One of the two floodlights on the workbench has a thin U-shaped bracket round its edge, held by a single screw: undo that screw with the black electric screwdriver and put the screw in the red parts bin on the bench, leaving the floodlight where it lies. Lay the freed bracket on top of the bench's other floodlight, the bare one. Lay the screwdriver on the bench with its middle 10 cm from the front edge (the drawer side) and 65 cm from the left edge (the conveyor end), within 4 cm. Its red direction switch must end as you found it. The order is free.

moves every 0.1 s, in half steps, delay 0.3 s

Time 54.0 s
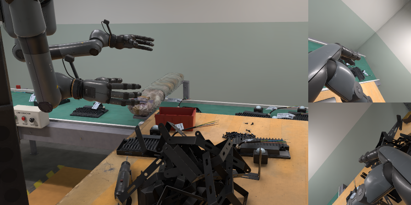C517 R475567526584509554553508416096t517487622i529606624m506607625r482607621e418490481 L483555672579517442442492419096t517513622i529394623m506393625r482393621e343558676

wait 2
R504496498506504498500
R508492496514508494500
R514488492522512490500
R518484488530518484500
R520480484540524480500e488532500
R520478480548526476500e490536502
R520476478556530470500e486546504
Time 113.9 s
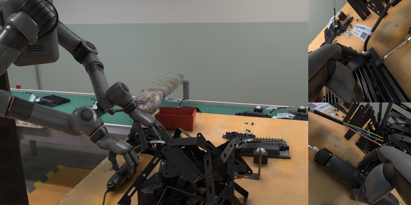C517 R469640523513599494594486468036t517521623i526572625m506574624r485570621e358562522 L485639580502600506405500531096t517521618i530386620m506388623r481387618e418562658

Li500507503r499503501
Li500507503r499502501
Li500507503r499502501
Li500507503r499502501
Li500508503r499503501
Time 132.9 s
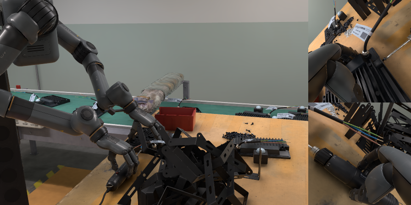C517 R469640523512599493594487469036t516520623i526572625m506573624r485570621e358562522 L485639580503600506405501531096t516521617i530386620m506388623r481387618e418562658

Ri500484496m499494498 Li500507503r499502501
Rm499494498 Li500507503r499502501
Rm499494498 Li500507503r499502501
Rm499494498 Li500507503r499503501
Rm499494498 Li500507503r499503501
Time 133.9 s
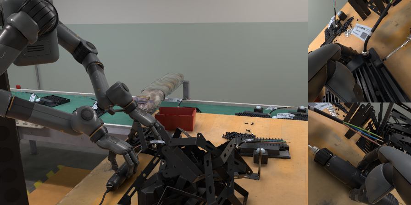C517 R469640523512599493594487469036t516520623i526572624m506573624r485570621e358562522 L485639580503600506405501531096t516521617i530386620m506388623r481387618e418562658

Ri500484496m499494498 Li500507503r499503501
Ri500484496m499494498 Li500507503r499503501
R504502500i500484496m499494498 Li500507503r499502501
Ri500484496m499494498 Li500507503r499502501
R506502502i500484496m499494498 Li500507503r499502501
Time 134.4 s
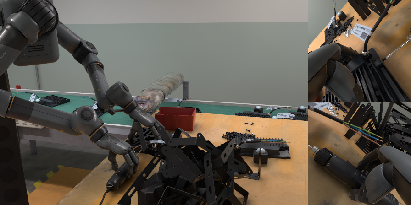C517 R469640523512599493594487469036t516520623i526572624m506573624r485570621e358562522 L485639580503600506405501531096t516521617i530386620m506388623r481387618e418562658

Ri500484496m499494498 Li500507503r499503501
R504502502i500484496m499494498 Li500507503r499503501
Ri500484496m499494498 Li500507503r499503501
Ri500484496m499494498 Li500507503r499502501
Ri500484496m499494498 Li500507503r499502501
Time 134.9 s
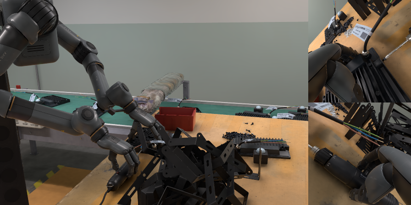C517 R469640523512599493594487469036t516520623i526572624m506573624r485570621e359563522 L485639580503600506405501531096t516521617i530386620m506388623r481387618e418562658

Ri500484496m499494498 Li500507503r499502501
Ri500484496m499494498 Li500507503r499503501
Ri500484496m499494498 Li500507503r499503501
Ri500484496m499494498 Li500507503r499503501
Ri500484496m499494498 Li500507503r499502501
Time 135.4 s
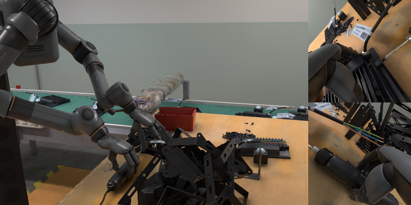C517 R469640523512599493594487469036t516520623i526572624m506573624r485570621e359563522 L485639580503600506405501531096t516521617i530386620m506388623r481387618e418562658

Ri500484496m499494498 Li500507503r499502501
Ri500484496m498494498 Li500507503r499502501
Ri500484496m498494498 Li500507503r499503501
Ri500484496m498494498 Li500507503r499503501
Ri500484496m498494498 Li500507503r499503501
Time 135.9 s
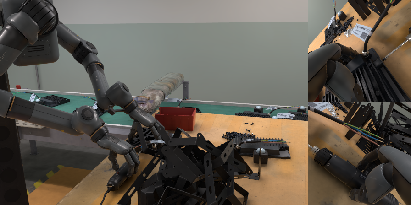C517 R469640523512599493594487469036t516520623i526572624m506573623r485570621e359563522 L485639580503600506405501531096t516521617i530386620m506388623r481387618e418562658

Ri500484496m498494498 Li500507503r499502501
Ri500484496m498494498 Li500507503r499502501
Ri500484496m498494498 Li500507503r499502501
Ri500484496m498494498 Li500507503r499503501
Ri500484496m498494498 Li500507503r499503501
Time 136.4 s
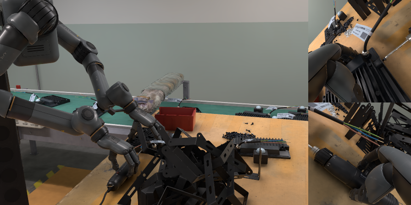C517 R469640523512599493594487469036t516520623i526572624m506573623r485570621e359563522 L485639580503600506405501531096t516521617i530386620m506388623r481387618e418562658

R502502502i500484496m498494498 Li500507503r499503501
R500502502i500484496m498494498 Li500507503r499502501
Ri500484496m498494498 Li500507503r499502501
R502502502i500484496m498494498 Li500507503r499502501
Ri500484496m498494498 Li500507503r499503501
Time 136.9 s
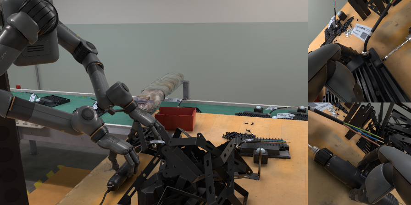C517 R469640524512599493594487469036t516520623i526572624m506573623r485570621e359563522 L485639580503600507405501531096t516521617i530386620m506388623r481387618e418562658

Ri500484496m498494498 Li500507503r499503501
Ri500484496m498494498 Li500507503r499503501
Ri500484496m498494498 Li500507503r499502501
Ri500484497m498494499 Li500507503r499502501
Ri500484497m498494499 Li500507503r499502501
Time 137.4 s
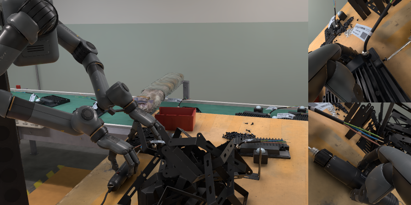C517 R469640524512599493594487469036t515520623i526572624m506573623r485571622e359562522 L485639580503600507405501531096t516521617i530386620m506388623r481387618e418562658

Ri500484496m498494498 Li500507503r499503501
Ri500484496m498493498 Li500507503r499503501
Rt505529492i500484496m498493498 Li500507503r499503501
Ri500484496m498494498 Li500507503r499502501
Ri500484496m498494498 Li500507503r499502501
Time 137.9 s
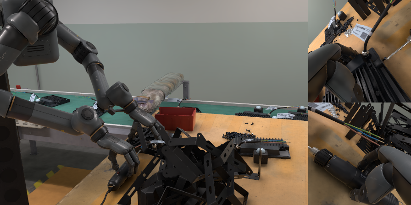C517 R469640524512599493594487469036t515520623i526572625m506573624r485571622e359563522 L485639580503600506405501531096t516521617i530386620m506388623r481387618e418562658

Ri500484496m498494498 Li500507503r499502501
Ri500484496m498494498 Li500507503r499503501
Ri500484496m498494498 Li500507503r499503501
Ri500484496m498494498 Li500507503r499503501
Ri500484496m498494499 Li500507503r499502501
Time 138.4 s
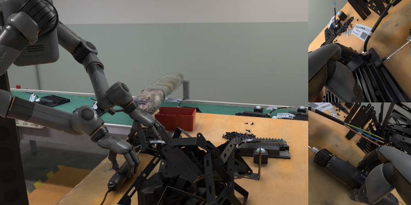C517 R469640524512599493594487469036t516520623i526572625m506573624r485570622e359563522 L485639580503600506405501531096t516521617i530386620m506388623r481387618e418562658

Ri500484496m498494499 Li500507503r499502501
R502502500i500484496m498494498 Li500507503r499502501
Ri500484496m498494498 Li500507503r499503501
R500502496i500484496m498494498 Li500507503r499503501
R498502488i500484496m498494498 Li500507503r499503501
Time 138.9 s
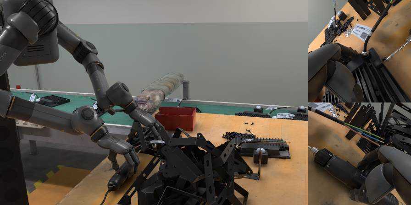C517 R469640524512599493594487469036t516520623i526572625m506573624r485570622e359563522 L485639580503600506405501531096t516521617i530386620m506388623r481387618e418562658

R496502482i500484496m498494498 Li500507503r499502501
Ri500484496m498494498 Li500507503r499502501
Ri500484496m498494499 Li500507503r499502501
Ri500484496m498494499r501494499 Li500507503r499503501
Ri500484495m498494498 Li500507503r499503501
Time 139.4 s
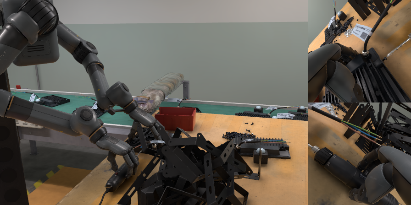C517 R469640522512599493594487469036t517520623i526572625m506573624r485569621e358562522 L485639580503600506405501531096t516521617i530386620m506388623r481387618e418562658

Ri500484496m498494498 Li500507503r499503501
Ri500484496m498494498r501496499 Li500507503r499502501
Rt502530491i500484496m498495498 Li500507503r499502501
Ri500484496m498495498 Li500507503r499502501
Ri500484496m498494498r501495499 Li500507503r499503501
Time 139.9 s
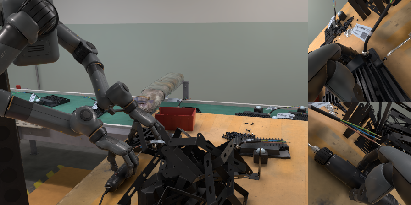C517 R469640522512599493594487469036t517520623i526572624m506573624r485569622e358562522 L485639580503600506405501531096t516521617i530386620m506388623r481387618e418562658

Ri500484496m498494498 Li500507503r499503501
Ri500484496m498494498 Li500507503r499503501
R502502500i500484496m498494498 Li500507503r499502501
R504502504i500484496m498494498 Li500507503r499502501
Ri500484496m498494498 Li500507503r499502501
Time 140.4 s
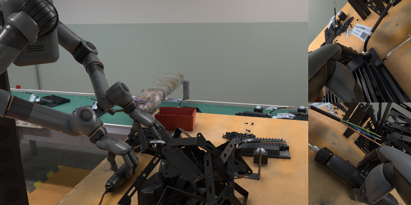C517 R469640522512599493594487468036t517520623i526572624m506573624r485570622e358562522 L485639580503600506405501531096t516521617i530386620m506388623r481387618e418562658

Ri500484496m498494498 Li500507503r499503501
Ri500484496m498494498 Li500507503r499503501
Ri500484496m498494498 Li500507503r499503501
Ri500484496m498494498 Li500507503r499502501
Ri500484496m498494498 L498514500i500507503r499502501
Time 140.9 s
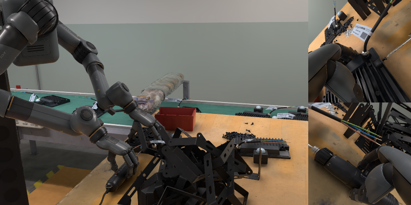C517 R469640522512599493594487468036t516520623i526572624m506573624r485570622e358562522 L485639580503600507405501531096t516521617i530386620m506388623r481387618e418562658

Ri500484496m498494498 Li500507503r499502501
Ri500484496m498494498 Li500507503r499503501
Ri500484496m498494498 Li500507503r499503501
Ri500484496m498494498 Li500507503r499503501
Ri500484496m498494498 Li500507503r499502501
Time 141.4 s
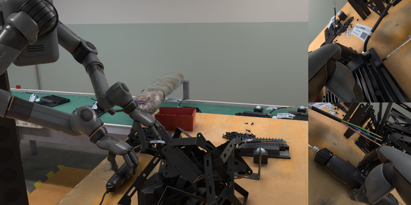C517 R469640522512599493594487469036t516520623i526572624m506573624r485570622e358562522 L485639580503600507405501531096t516521617i530386620m506388623r481387618e418562658

Ri500484496m498494498 Li500507503r499502501
Ri500484496m498494498 Li500507503r499502501
Ri500484496m498494498 Li500507503r499503501
Ri500484496m498494498 Li500507503r499503501
Ri500484496m498494499 Li500507503r499503501
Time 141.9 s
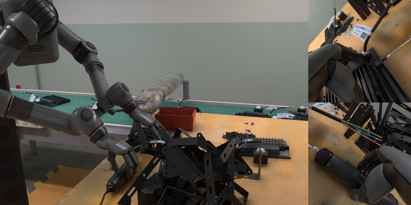C517 R469640522512599493594487469036t516520623i526572624m506573624r485570622e358562522 L485639580503600507405501531096t516521617i530386620m506388623r481387618e418562658

Ri500484496m498494499 Li500507503r499502501
Ri500484496m498494498 Li500507503r499502501
Ri500484496m498494498r501494498 Li500507503r499502501
R504502502i500484496m498494498 Li500507503r499503501
R504502506i500484496m498494498 Li500507503r499503501
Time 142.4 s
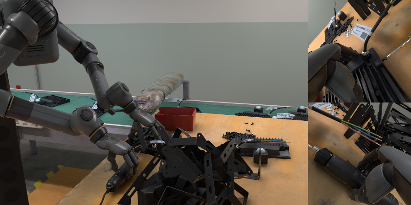C517 R469640522512599493594487469036t516520623i526572624m506573624r485570622e358562522 L485639580503600507405500531096t516521617i530386620m506388623r481387618e418562658

R504502506i500484496m498494498r501493498 Li500507503r499503501
R504502504i500484496m498494498r501492498 Li500507503r499502501
Ri500484496m498494498 Li500507503r499502501
R504500502i500484496m498494498 Li500507503r499502501
Ri500484496m498494498 Li500507503r499503501
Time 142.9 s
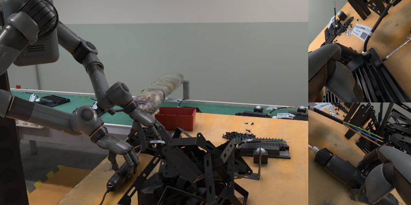C517 R469640523512599493594487469036t516520623i526572624m506573624r485570622e358562522 L485639580503600507405500531096t516521617i530386620m506388623r481387618e418562658

Ri500484496m498494498 Li500507503r499503501
Ri500484496m498494498 Li500507503r499503501
Ri500484496m498494498 Li500507503r499502501
R502502502i500484496m498494498r501493498 Li500507503r499502501
Ri500484496m498494498 Li500507503r499502501
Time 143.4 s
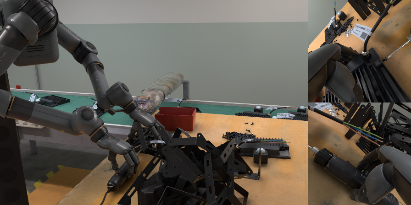C517 R469640523512599493594487469036t516520623i526572624m506573624r485570622e358562522 L485639580503600507405501531096t516521617i530386620m506388623r481387618e418562658

Ri500484496m498494498r501492498 Li500507503r499503501
Ri500484496m498494498 Li500507503r499503501
Ri500484496m498494498 Li500507503r499503501
Ri500484496m498494499 Li500507503r499502501
Ri500484496m498494499 Li500507503r499502501
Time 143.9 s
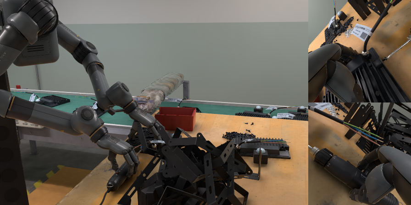C517 R469640523512599493594487469036t515520623i526572624m506573624r485570622e358562522 L485639580503600507405501531096t516521617i530386620m506388623r481387618e418562658

Ri500484496m498494498 Li500507503r499502501
Ri500484496m498494498 Li500507503r499503501
Ri500484496m498494498 Li500507503r499503501
Rt504529491i500484496m498494498 Li500507503r499503501
Ri500484496m498494498 Li500507503r499502501
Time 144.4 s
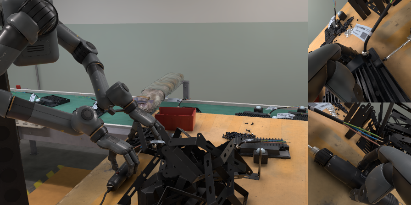C517 R469640523512599493594487469036t516520623i526572624m506573624r485570622e358562522 L485639580503600507405501531096t516521617i530386620m506388623r481387618e418562658

Ri500484496m498494498 Li500507503r499502501
Rt505530492i500484497m498494499 Li500507503r499502501
Ri500484497m498494499 Li500507503r499503501
Ri500484496m498494498 Li500507503r499503501
Ri500484495m498494498 Li500507503r499503501
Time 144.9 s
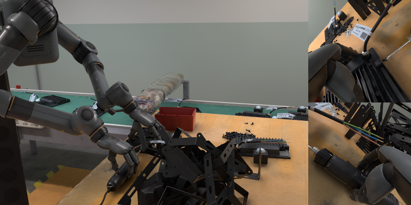C517 R469640523512599493594487469036t515520623i526572624m506573624r485570622e358562522 L485639580503600507405500531096t516521617i530386620m506388623r481387618e418562658

Ri500484495m498494498 Li500507503r499502501
Rt505530491i500485496m498495498r501493498 Li500507503r499502501
Ri500485496m498495498 Li500507503r499502501
Ri500485496m498495498 Li500507503r499503501
Ri500485496m498494499 Li500507503r499503501
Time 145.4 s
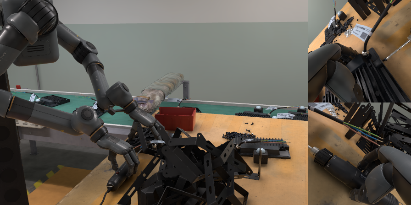C517 R469640523512599493594487469036t516520623i526572624m506573624r485570622e358562522 L485639580503600507405500531096t516521617i530386620m506388623r481387618e418562658

Ri500484496m498494499 Li500507503r499503501
Ri500484496m498494499 Li500507503r499502501
Ri500484496m498494498 Li500507503r499502501
Ri500484496m498494498 Li500507503r499502501
Ri500484496m498494498 Li500507503r499503501
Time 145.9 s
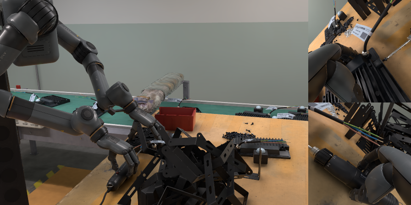C517 R469640523512599493594487469036t516520623i526572624m506573624r485570622e358562522 L485639580503600507405500531096t516521617i530386620m506388623r481387618e418562658

Ri500484496m498495498 Li500507503r499503501
Ri500484496m498495498 Li500507503r499503501
Ri500484496m498495498 Li500507503r499502501
Ri500484496m498494499 Li500507503r499502501
Ri500484496m498494499 Li500507503r499502501
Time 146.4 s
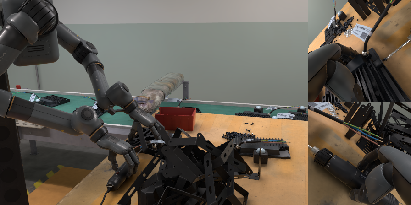C517 R469640523512599493594487469036t516520623i526572624m506573623r485570622e358562522 L485639580503600507405500531096t516521617i530386620m506388623r481387618e418562658

Ri500484496m498494499 Li500507503r499503501
Ri500484496m498494498 Li500507503r499503501
Ri500484496m498494498 Li500507503r499503501
Ri500484496m498494498 Li500507503r499502501
R502502500i500484496m498495498 Li500507503r499502501
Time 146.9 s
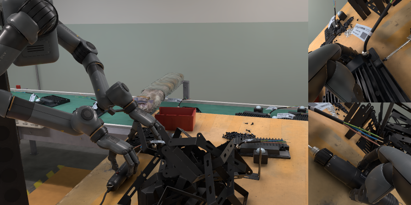C517 R469640523512599493594487469036t516520623i526572624m506573624r485570622e358562522 L485639580503600507405501531096t516521617i530386620m506388623r481387618e418562658

R502502498t505530491i500485496m498495498e500500498 Li500507503r499502501
Ri500484496m498495498e500500498 Li500507503r499503501
R502502498i500484496m498495499 Li500507503r499503501
R502502496i500484496m498495499 Li500507503r499503501
Ri500484496m498495499 Li500507503r499502501
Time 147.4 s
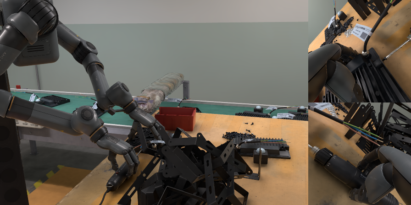C517 R469640523512599493594487469036t517520623i526572624m506573623r485570621e358562522 L485639580503600507405501531096t516521617i530386620m506388623r481387618e418562658

R500502494i500484496m498495499 Li500507503r499502501
R500502490i500484496m498495499 Li500507503r499502501
R498502488i500484496m498495498 Li500507503r499503501
R498502490i500484496m498495498 Li500507503r499503501
Rt502529491i500484496m498495498 Li500507503r499503501
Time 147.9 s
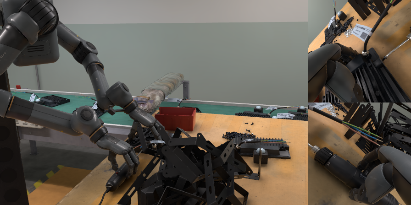C517 R469640523512599493594487469036t517520623i526572624m506573624r485569621e358562521 L485639580503600506405501531096t516521617i530386620m506388623r481387618e418562658

Ri500483496m498495499 Li500507503r499502501
Ri500483496m498495499 Li500507503r499502501
Ri500483496m498495499 Li500507503r499502501
Ri500483496m498494499 Li500507503r499503501
Rt501529492i500483496m498494499 Li500507503r499503501
